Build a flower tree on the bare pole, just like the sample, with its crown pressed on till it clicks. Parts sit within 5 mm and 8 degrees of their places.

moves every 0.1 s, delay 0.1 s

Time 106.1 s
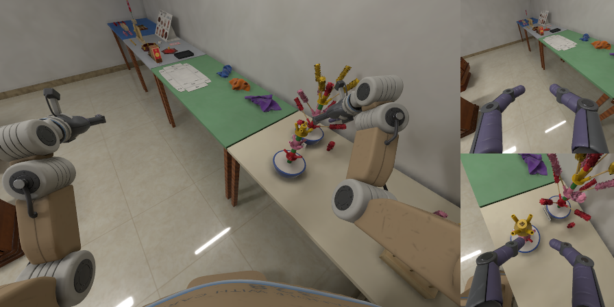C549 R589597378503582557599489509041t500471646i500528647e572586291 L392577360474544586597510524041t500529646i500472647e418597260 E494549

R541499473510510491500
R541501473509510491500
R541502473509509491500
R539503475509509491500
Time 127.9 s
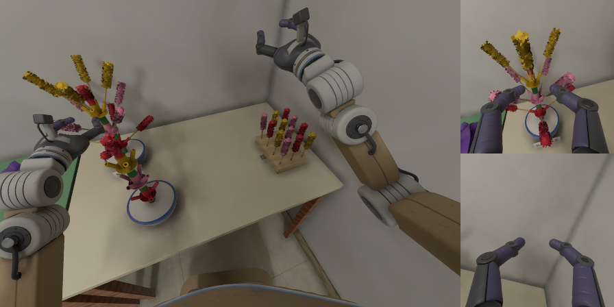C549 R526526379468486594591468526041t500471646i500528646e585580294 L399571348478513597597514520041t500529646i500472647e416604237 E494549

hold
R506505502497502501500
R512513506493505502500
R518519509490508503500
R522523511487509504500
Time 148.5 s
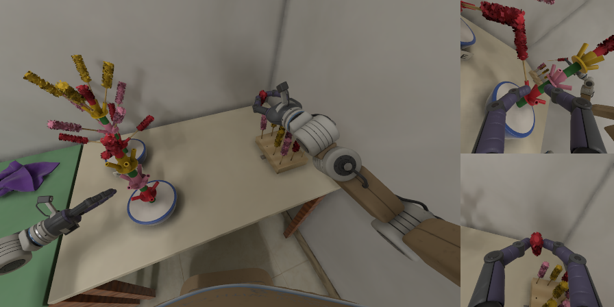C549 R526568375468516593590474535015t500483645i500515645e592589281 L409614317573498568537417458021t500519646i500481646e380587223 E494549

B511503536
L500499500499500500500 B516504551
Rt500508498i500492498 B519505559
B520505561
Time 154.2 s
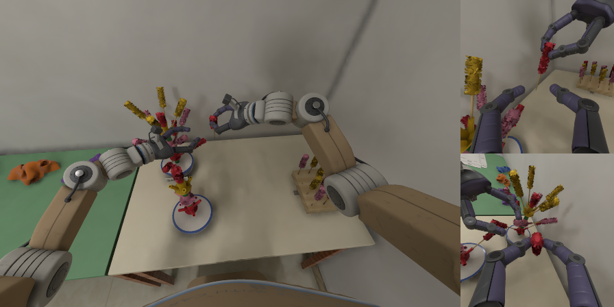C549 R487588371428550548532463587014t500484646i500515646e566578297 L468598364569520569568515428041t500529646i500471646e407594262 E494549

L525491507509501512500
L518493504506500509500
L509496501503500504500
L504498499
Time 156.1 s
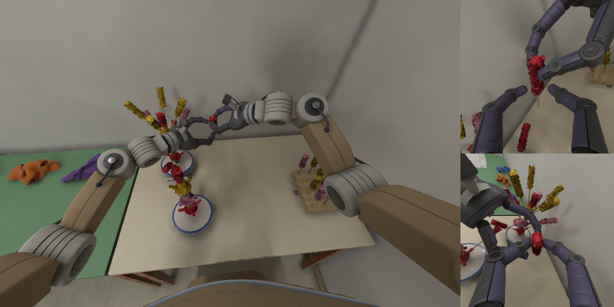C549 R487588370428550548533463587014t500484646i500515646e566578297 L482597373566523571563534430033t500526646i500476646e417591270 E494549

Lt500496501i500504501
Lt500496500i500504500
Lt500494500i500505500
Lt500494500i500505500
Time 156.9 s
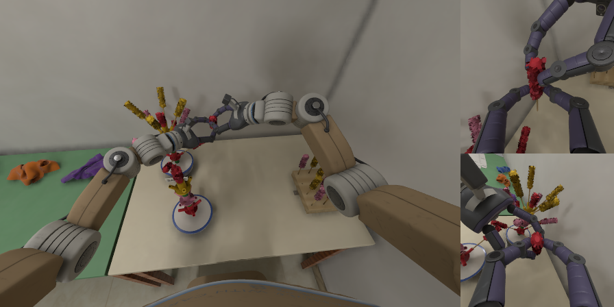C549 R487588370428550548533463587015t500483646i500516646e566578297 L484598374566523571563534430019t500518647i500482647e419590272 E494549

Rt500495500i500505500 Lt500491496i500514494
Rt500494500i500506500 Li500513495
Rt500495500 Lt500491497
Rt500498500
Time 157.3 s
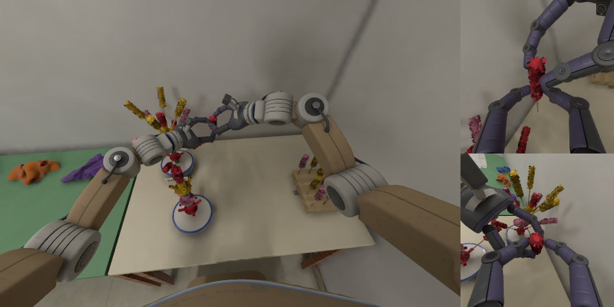C549 R487588370428550548533463587027t500478646i500521646e566578297 L484598374566523571563534430015t500516646i500484646e419590272 E494549

R501497498t500495500i500506500 L499498497
R506492494t500495500i500506500 L491493491501499496500
R512487490500500499500 L482487484501497492500
R522491490501499496500t500498500 L473484477500495489500
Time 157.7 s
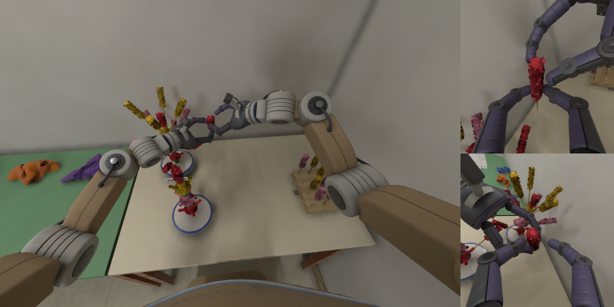C549 R488586369428550548532463587038t500472646i500527647e566578297 L481596372566520572565532431014t500515646i500484646e418591270 E494549

R531498493503498491500 L468485472500495486500
R536511500505498487500 L464489469501495485500
R538521507507497484500 L461493467500495484500
R538527510507497483500 L459497465500495484500
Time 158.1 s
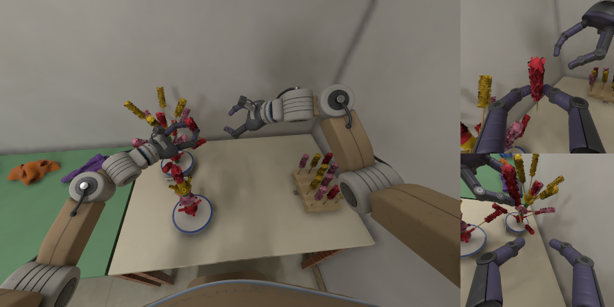C549 R502588368434557549525454585040t500471646i500528647e573577298 L467591361563508577575518437014t500515646i500485646e411598256 E494549

R537528510507497483500 L460501465500496485500
R538528510507497483500 L459506465500497485500e485504457
R538528509507497483500 L460509466500497485500e487501458
R538526509506497483500 L461512467500497486500
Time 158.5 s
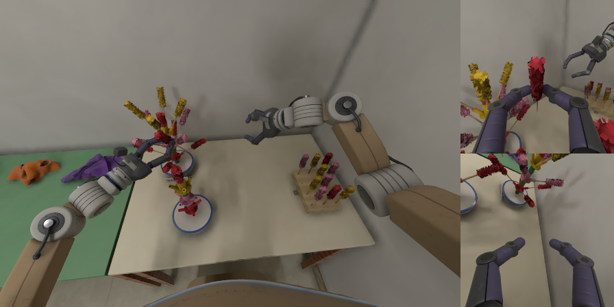C549 R518601373447567553507442581040t500471646i500528647e583577297 L449592347559496581581500441014t500515646i500485646e405602237 E494549

R539526508505496482500 L462516465500497486500
R540524507504496482500 L464520465499497486500
R541522506504496483500 L467523466499497485500
R542520505503495483500 L471528466498497485500
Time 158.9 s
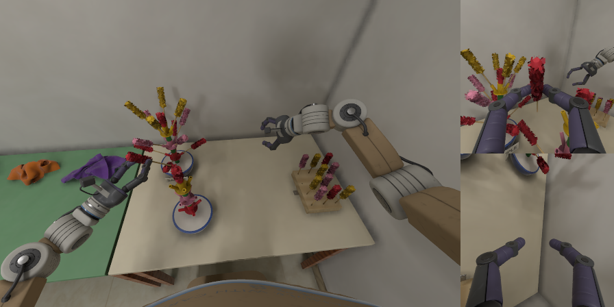C549 R535612377462574555487437576040t500471646i500528647e590576295 L433599333554486583581483444014t500515646i500485646e402601220 E494549

R543518503501495482500 L476533465498497485500
R544515503500495482500 L483538467497497484500
R544514502499494482500 L490542469497497484500
R544513500498494482500 L496545472496497485500
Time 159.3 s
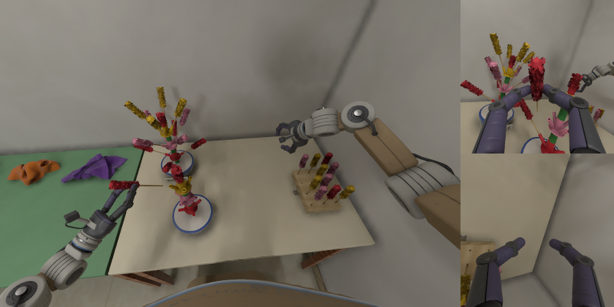C549 R554621379478581554465442573040t500471646i500528647e596573295 L424614319546478586577463449014t500515646i500485646e404600209 E494549

R544510499497494482500 L501546474496497487500
R544508498496494483500 L504543478496497488500
R542507497495495483500 L507536484496498490500
R544506497495495483500 L509528491497499494500
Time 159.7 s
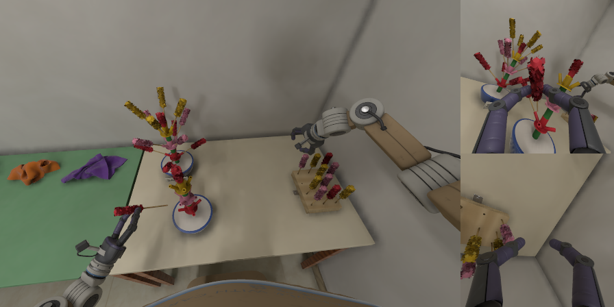C549 R573626379495587548445457572040t500471646i500528647e601569296 L424632309538475589571446455014t500515646i500485646e408601209 E494549

R543504497495494483500 L510519498499499497500
R542504495494494483500 L507508501
R541504495494494483500 L503502500
R540504496495495484500
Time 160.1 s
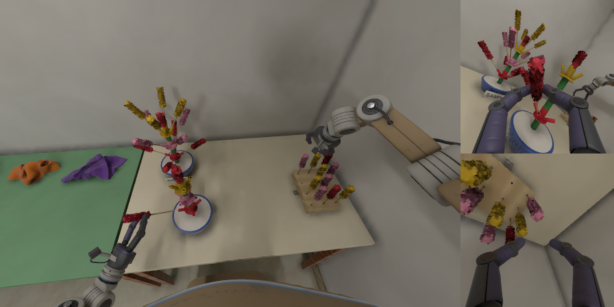C549 R592629377513590541431478569041t500471646i500528647e603564297 L427639308536474590569442456014t500515646i500485646e410603215 E494549

R537504496495495485500
R530502496496496488500
R523501497497497491500
R512500498499499495500
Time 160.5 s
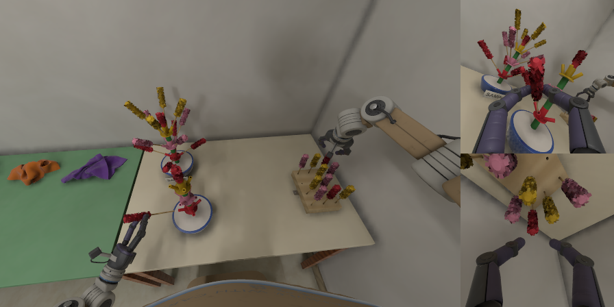C549 R607631376528589537424497564041t500471646i500528647e604561298 L427640308536475590569442456014t500515646i500485646e410603215 E494549

hold
hold
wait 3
R498498499
R497498499
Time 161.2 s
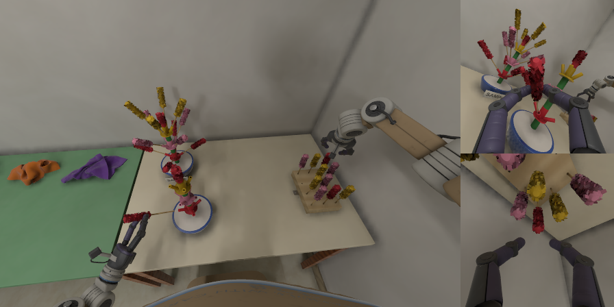C549 R609631376530588536423500564041t500471646i500528647e604561298 L427640308536475590569442456014t500515646i500485646e410603215 E494549

hold
hold
hold
R501508500t500502500i500496500 L502501500500501498500
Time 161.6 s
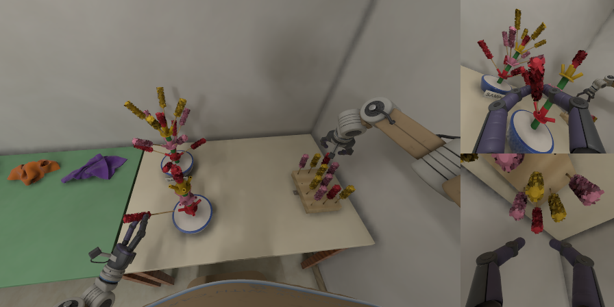C549 R608631376530588536423500564041t500471646i500528647e604561298 L427640308536475590569442456014t500515646i500485646e410603215 E494549

R502517501500499500500t500506499i500491498 L504503501500502497500
R502523502t500502500i500497500 L504503502
R503523503t500505499i500493498 L503502502
R503520502t500503501i500497501 L504502501
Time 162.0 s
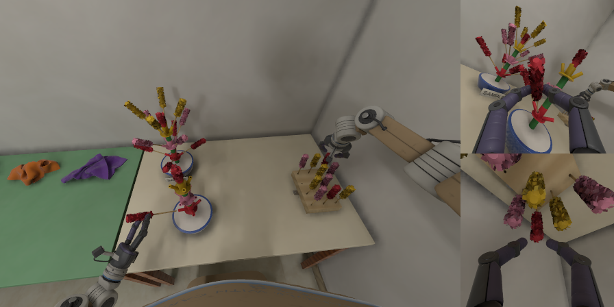C549 R609639377530588536423500563031t500475645i500523646e602563298 L429641309537474589567440455014t500515646i500485646e410603217 E494549

R502516501t500504501 L505503502
R501509500t500503501i500498501 L506503503
Rt500505500i500496500 L507504503
Rt500506500i500495500 L508505503
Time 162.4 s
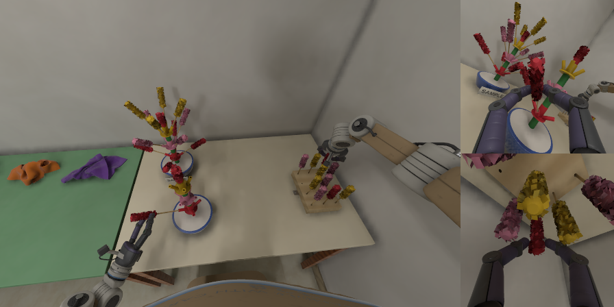C549 R610645378530588536423500563024t500479646i500520647e598565299 L431643310537474589566440455014t500515646i500485646e411604220 E494549

Rt500502499i500498499 L508505504
Rt500504498i500493497 L507504503
R500497498t500507496i500488495 L506504503
R500492498t500509497i500487496 L505503501
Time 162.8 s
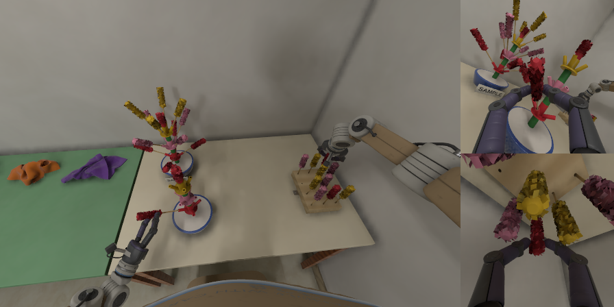C549 R610645378530588536423500563021t500481646i500518646e598565299 L434645312537474589567440455014t500515646i500485646e412604224 E494549

R500486499i500488496 L503501501
R500480499 L501500500
R500478499
R500478499
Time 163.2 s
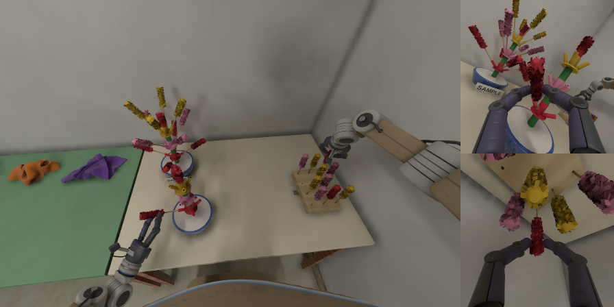C549 R610639378530588537423500563017t500483645i500517646e600563299 L436646313537474589567440455014t500515646i500485646e413605226 E494549

R500482499
R499489498
R499495498
L500499499
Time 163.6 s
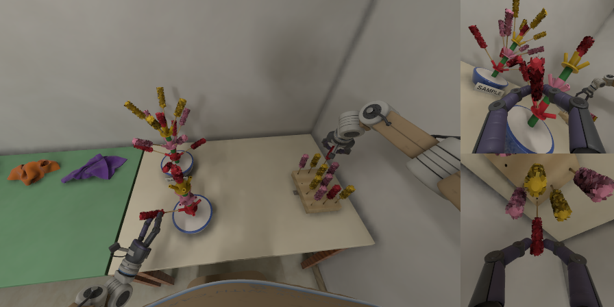C549 R610634378530588537423500563016t500483645i500516645e602561299 L436646313537474589567440455014t500515646i500485646e413605226 E494549

hold
R499498500 Lt500494498i500508498
R497498507 Lt500498499i500503499
R492498515500499501500 Lt500501500i500499500
R480497516502496503500 Lt500503500i500497500
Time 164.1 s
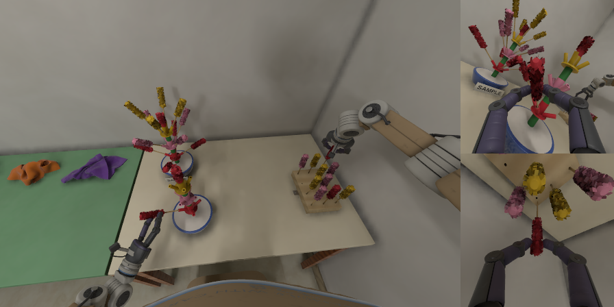C549 R610634380530588536423500563015t500484645i500515645e600560300 L436646313537474589567440455014t500515646i500484646e413605226 E494549

R469495512505494506500 Lt500505500i500495500
R461494507507491510500t500508497i500490497 Lt500513500i500487500
R459494501507490512500 L499499497t500511500i500489500
R454494496507488513500 L495500489i500493500
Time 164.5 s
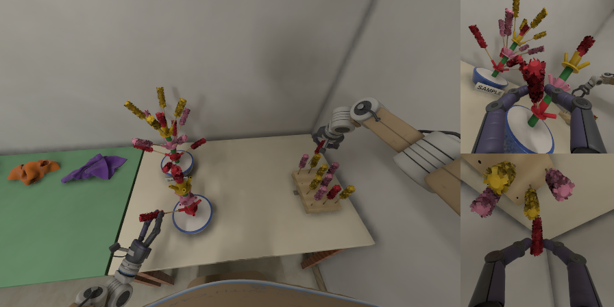C549 R599633386519588543418490557015t500484645i500515645e597561301 L436646313537474589567440455027t500522646i500479646e413605226 E494549

R454495493506488513500e511508490 L490502480t500502500
R453495489504487513500 L487502476
R454496485502487513500 L488501479
R453497482500486514500 L493501486
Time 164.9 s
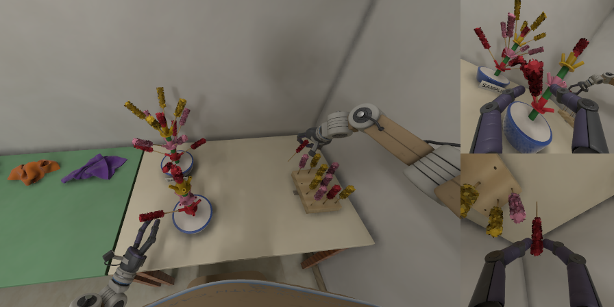C549 R579631385495585552413470540014t500484645i500515645e602565297 L433647306537474589567440455041t500529646i500472646e411604223 E494549

R454498480499486513500 L498499495
R455498479499486513500
R456498478498486513500
R456498477498486513500 L500499499
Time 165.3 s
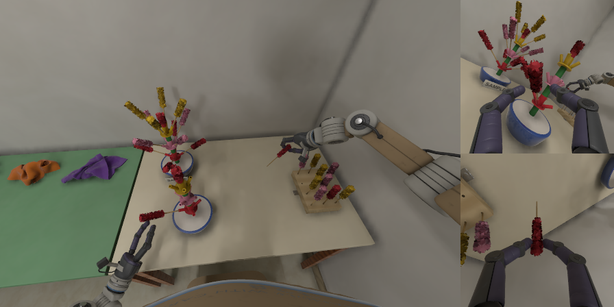C549 R558631377469582548414454523014t500484645i500515645e603569294 L431648303537474589567440455041t500529646i500472646e410604222 E494549

R455498476498486513500
R454499475497486512500
R454498475497486512500
R456499476497486512500
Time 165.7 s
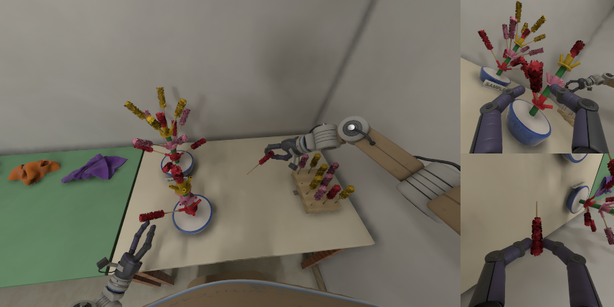C549 R538631367446576537421440508014t500484645i500515645e600572293 L431648303537474589567440455041t500529646i500472646e410604222 E494549

R455499476497486513500
R455499476497486512500
R457499476497486511500
R460501478498488510500
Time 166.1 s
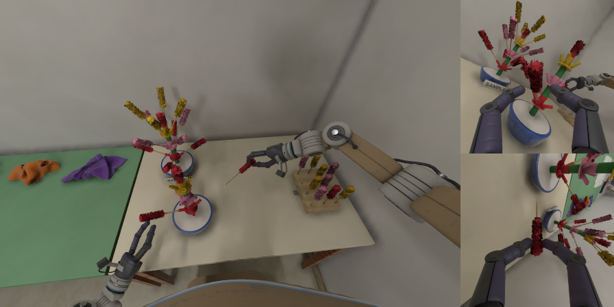C549 R519630357428566521432427496014t500484645i500515645e593575295 L431648303537474589567440455041t500529646i500472646e410604222 E494549

R465503481498491509500
R473505485499494506500
R483505490
R491503493500499501500
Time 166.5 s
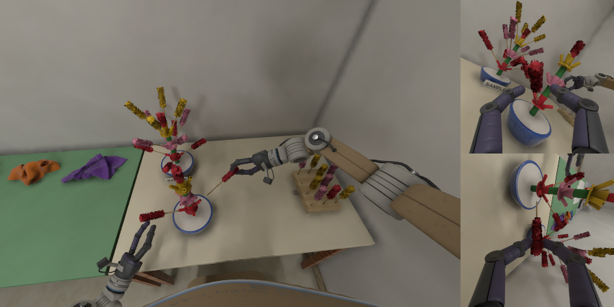C549 R504632349418557508443419489014t500484645i500515645e585577296 L431648303537474589566440455041t500529646i500472646e410604222 E494549

hold
hold
hold
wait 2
R502498499
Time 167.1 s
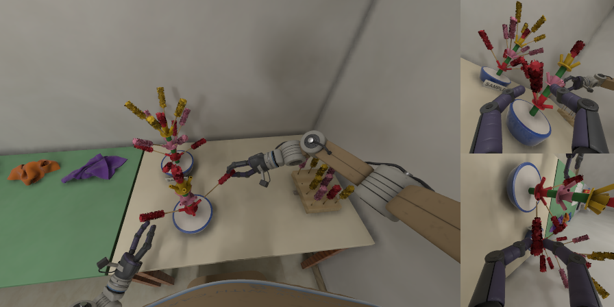C549 R501633348417556507444418489014t500484645i500515645e583578296 L431648303537474589566440455041t500529646i500472646e410604222 E494549

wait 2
R501499499
hold
R500499498
R497500497499500501500
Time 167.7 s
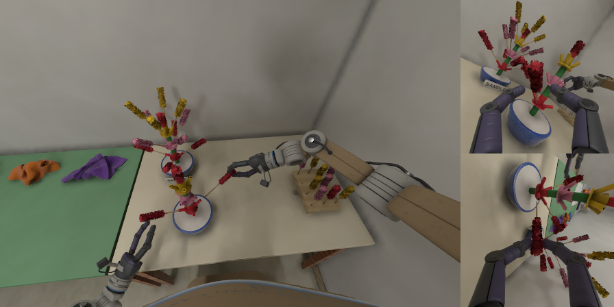C549 R502633348417556507444418489014t500484645i500515645e583578296 L431648303537474589566440455041t500529646i500472646e410604222 E494549

R495501496499500502500
R495502496
R497502497
R496502497
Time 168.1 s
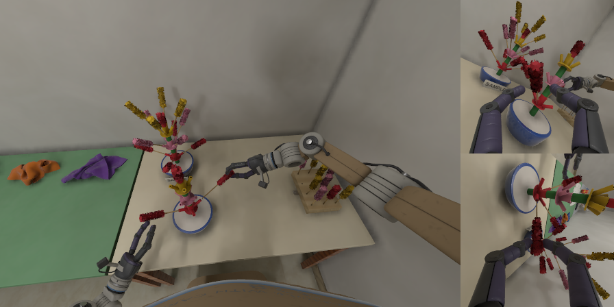C549 R500634347416555507445417490014t500484645i500515645e582579296 L431648303537474589566440455041t500529646i500472646e410604222 E494549

R495502496
R494503495
R493504494
R492505494
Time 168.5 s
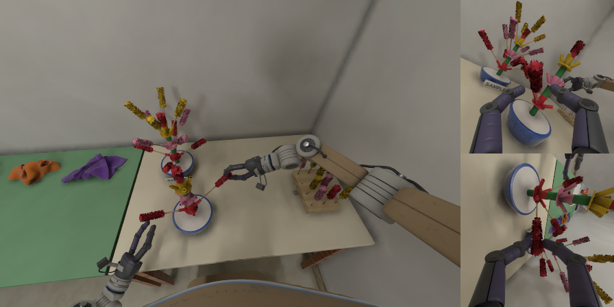C549 R498636346416555507445417490014t500484645i500515646e581580295 L431648303537474589566440455041t500529646i500472646e410604222 E494549

R492505494
R494504494
R495503495
R495502496
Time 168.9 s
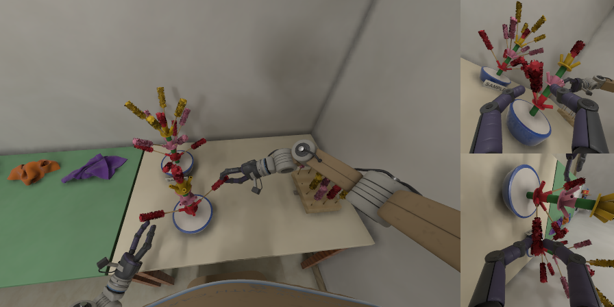C549 R495638344417555507445417490014t500484645i500515646e579581294 L431648303537474589566440455041t500529646i500472646e410604222 E494549

R497501497
R499500497
R501499497500501500500
R502499496500502500500
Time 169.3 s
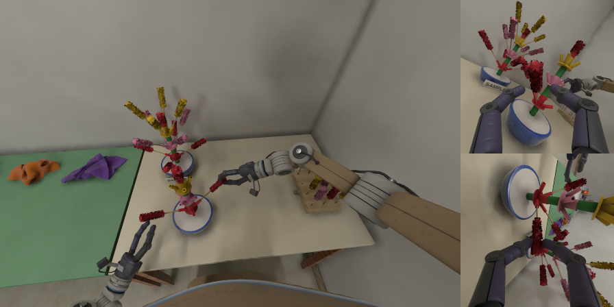C549 R493639343416555507445417490014t500484645i500515646e578582294 L431648303537474589566440455041t500529646i500472646e410604222 E494549

R503499495500503500500
hold
hold
R500498500
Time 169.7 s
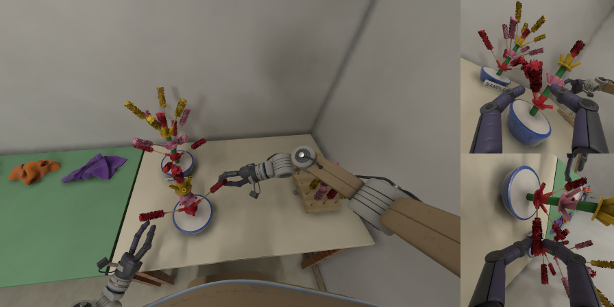C549 R494640342417555509445417492014t500484645i500515646e580584292 L431648303537474589566440455041t500529646i500472646e410604222 E494549

R499498501500498500500
hold
hold
hold
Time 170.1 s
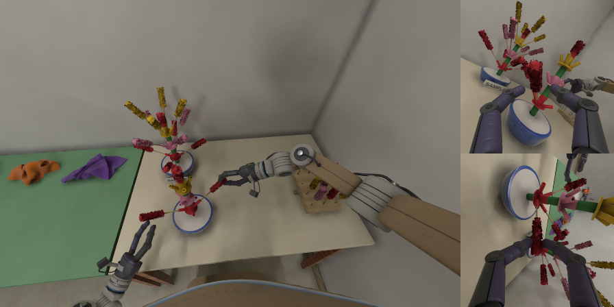C549 R493639343417555508445417491014t500484645i500515646e579583293 L431648303537474589566440455041t500529646i500472646e410604222 E494549

Rt500505498i500492497
Rt500502499i500497499
Rt500499500i500501500
Rt500497500i500503500
Rt500495500i500505500
Rt500488500i500512500
Ri500511501
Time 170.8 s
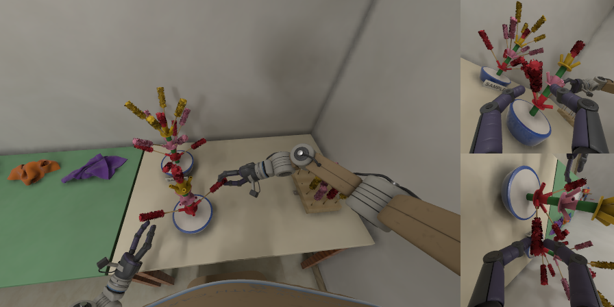C549 R493639343417555508445417491020t500481645i500518646e579583293 L431648303537474589566440455041t500529646i500472646e410604222 E494549

Rt500493501i500508501
hold
hold
R502498499
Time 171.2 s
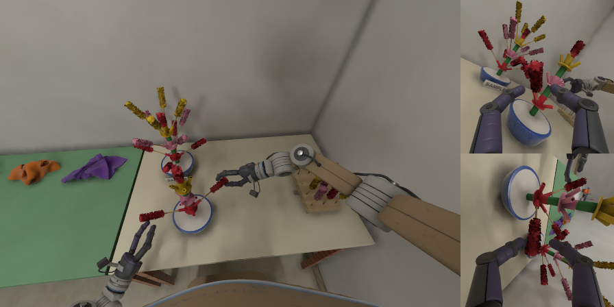C549 R493639343417555508445417491041t500471646i500528647e579583293 L431648303537474589566440455041t500529646i500472646e410604222 E494549

R510493499
R519487498500501501500
R527483494498504503500
R530482490496509505500
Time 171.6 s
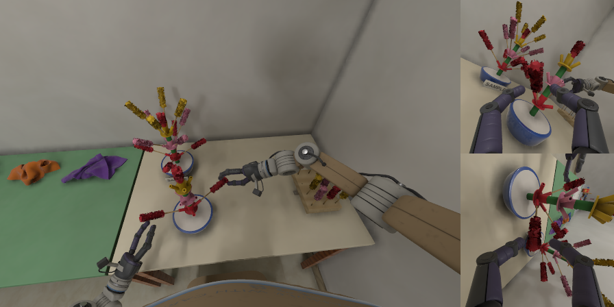C549 R497637343417554508445417491041t500471646i500528647e583583292 L431648303537474589566440455041t500529646i500472646e410604222 E494549

R527485486495512508500
R524488483494515509500
R520490482493516510500
R518492482493516510500
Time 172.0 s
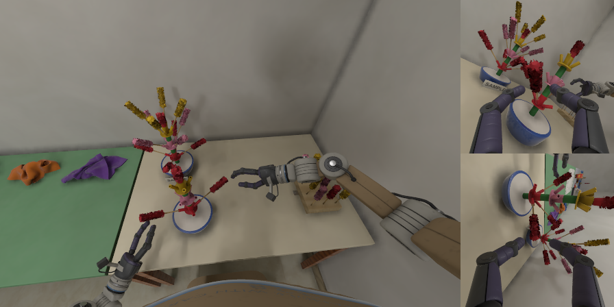C549 R508631338414548519453412506041t500471646i500528647e597589278 L431648303537474589566440455041t500529646i500472646e410604222 E494549

R517493483493516510500
R518493482493516510500
R518492482494516511500
R517492482494516511500
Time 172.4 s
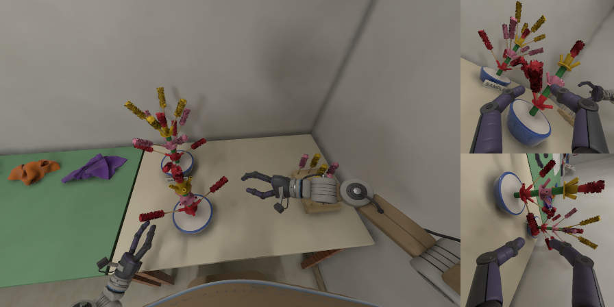C549 R516628331415539535469408525041t500471646i500528647e605594260 L431648303537474589566440455041t500529646i500472646e410604222 E494549

R517493483494517510500
R517494485494516510500
R517495486493516510500
R517495486493516510500e501498461
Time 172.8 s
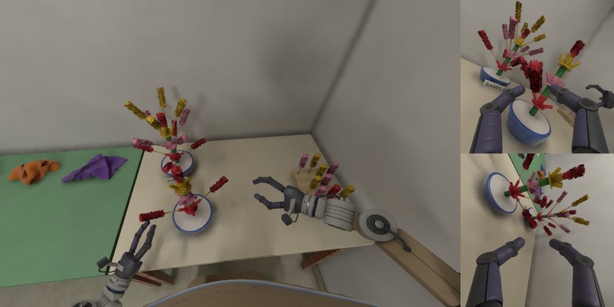C549 R523625325420530551490408538041t500471646i500528647e608595242 L431648303537474589566440455041t500529646i500472646e410604223 E494549

R517495487494516510500e499497463
R518496489494516511500
R519497491494516511500
R519498493494516510500
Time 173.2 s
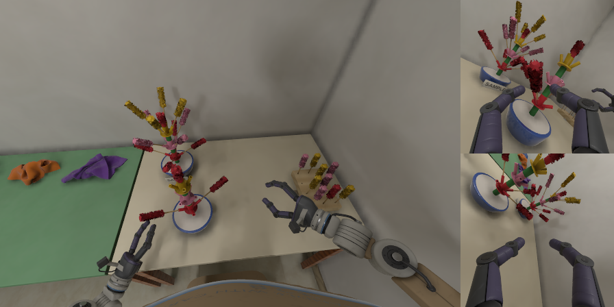C549 R531623320430525566514413547041t500471646i500528647e608593226 L431648304537474589567440455041t500529646i500472646e410604222 E494549

R519498494494515510500
R519499494494515511500
R519500495494515511500
R519501497494515511500
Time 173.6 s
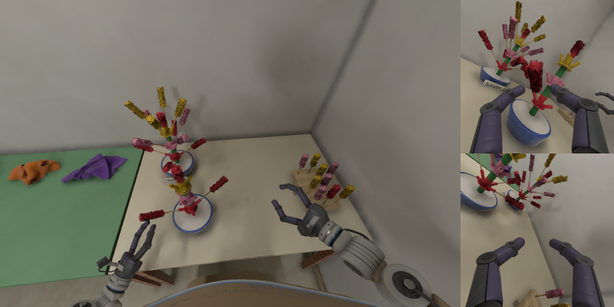C549 R540622318442522579538422550041t500471646i500528647e603592214 L431648304537474589567440455041t500529646i500472646e410604223 E494549

R520501499494515511500
R521501500494516511500
R521502501494516511500
R521503502494515511500
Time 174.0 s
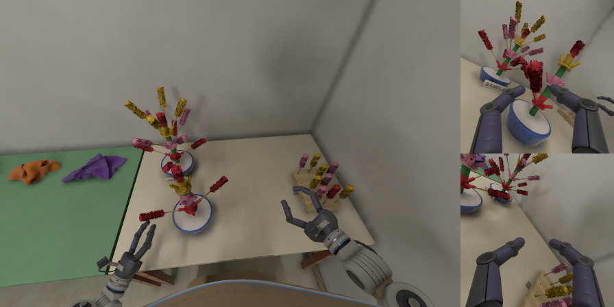C549 R549623318458522588560434545041t500471646i500528647e597591206 L431648304537474589567440455041t500529646i500472646e410604223 E494549

R521504503494515512500
R522504504494515512500
R522504505494515512500
R523505506494515512500
